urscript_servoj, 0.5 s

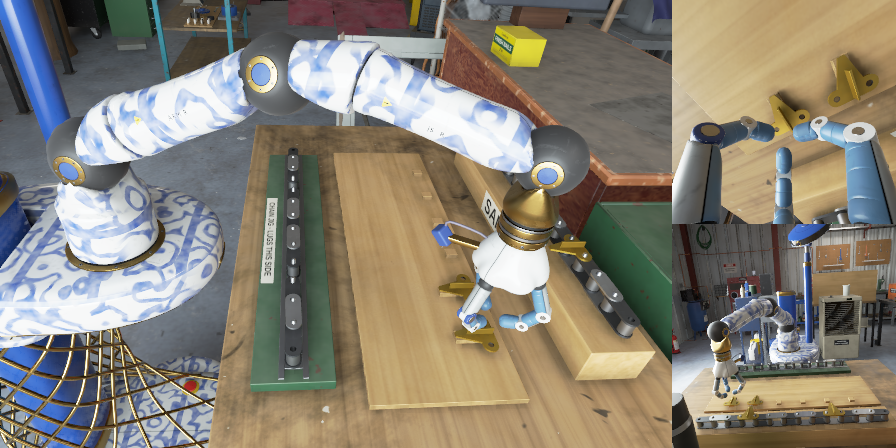R joints 12 57 -21 48 18 78 -59, 640 -217 56, 0 1 -100, 86 52 0, 24, tips 0 -20 132, 17 10 133, -18 10 132. Torso joints 503. Base. Camera 382 -628 533, 7 79 -60, 100 -5 5
servoj([0.2132, 0.9897, -0.3701, 0.8311, 0.3171, 1.3697, -1.0319])
rq_move(212)
set_thumb([0.000, -0.020, 0.132])
set_index([0.017, 0.010, 0.133])
set_middle([-0.018, 0.010, 0.132])
set_torso([0.503])
set_base([0.000, 0.000, 0.0000])

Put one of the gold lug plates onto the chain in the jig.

servoj([0.2038, 1.0066, -0.3591, 0.9084, 0.3202, 1.2679, -1.0407])
rq_move(232)
set_thumb([0.000, -0.014, 0.132])
set_index([0.012, 0.006, 0.133])
set_middle([-0.012, 0.007, 0.132])
